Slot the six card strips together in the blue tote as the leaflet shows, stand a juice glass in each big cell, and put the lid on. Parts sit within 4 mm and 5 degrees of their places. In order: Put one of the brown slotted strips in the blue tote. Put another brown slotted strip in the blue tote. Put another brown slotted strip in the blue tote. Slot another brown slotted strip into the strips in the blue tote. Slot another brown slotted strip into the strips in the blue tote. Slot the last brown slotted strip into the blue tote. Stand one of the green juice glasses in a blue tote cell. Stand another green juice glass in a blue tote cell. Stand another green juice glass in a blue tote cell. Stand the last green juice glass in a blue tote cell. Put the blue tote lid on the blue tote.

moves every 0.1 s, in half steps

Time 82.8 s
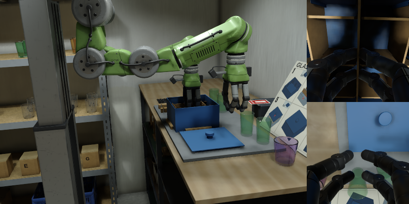C515 R561577494500600500484500599010t518487646i518513646m482513646r482486647e486534495 L532594558500600500487500599000t518507646i518493646m482493646r482507646e462548584

hold
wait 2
Lt500493497i500511495m500511495r500490496
L498500500t500499500i500501500m500501500r500499500
Lt500501500i500499500m500499500r500501500
Lt500502500i500499500m500499500r500501500
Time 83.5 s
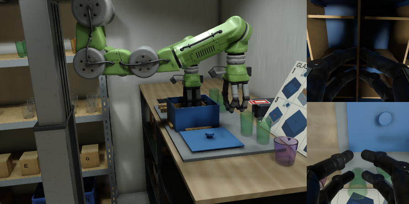C515 R561577494500600500484500599010t518487646i518513646m482513646r482486647e486534495 L533594558500600500487500599000t518508646i518492646m482492646r482508646e462548584

Lt500502499i500498499m500498499r500502499
Lt500502499i500498499m500498499r500502499
L498498502t500505500i500494500m500494500r500506500
L498492502
L498484502r500504501
L498476502
